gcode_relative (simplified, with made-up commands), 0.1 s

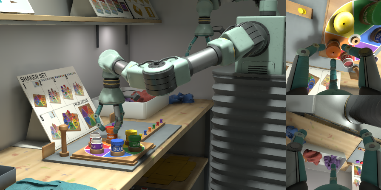R 408 -325 306, 0 0 -100, 0 100 0, 142, tips 0 -82 147, 71 41 147, -71 41 147. L 467 406 80, 0 0 -100, -83 56 0, 50, tips 0 33 146, 28 -16 147, -28 -17 146. Base. Camera -368 1642 447, 49 -86 -16, -87 -50 0

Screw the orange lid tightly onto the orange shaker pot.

T2 G91 G1 X0.0 Y0.0 Z0.0 A0.0 B0.0 C-0.2 S47.9
T2 M100 (thumb) 0.0 -1.4 -0.1
T2 M100 (index) -2.7 1.5 0.0
T2 M100 (middle) 1.7 0.7 0.0
